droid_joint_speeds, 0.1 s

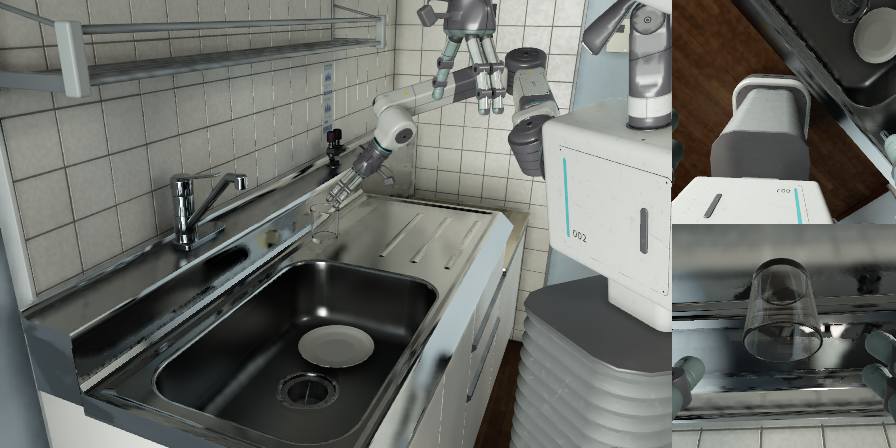R joints 70 131 -66 125 -106 51 146, 384 -632 311, 43 -43 -80, 70 71 -1, 103, tips 0 -61 146, 12 59 147, -12 59 147. L joints 157 9 -103 74 -38 103 -26, 410 -61 637, 0 0 -100, 0 -100 0, 126, tips 0 75 145, 12 -74 147, -12 -74 147. Torso joints 167. Camera 889 688 759, -32 -88 -35, -94 34 0

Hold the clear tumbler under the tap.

[-0.08, -0.28, -0.05, -0.29, -0.12, -0.07, 0.01, 0.18, 0.000, 0.000, 0.000, 0.000, 0.000, 0.000, 0.000, 0.000, 0.000, 0.00, 0.01, 0.00, 0.01, 0.00, 0.00, 0.00, 0.00, 0.000, 0.000, 0.000, 0.000, 0.000, 0.000, 0.000, 0.000, 0.000, 0.000]
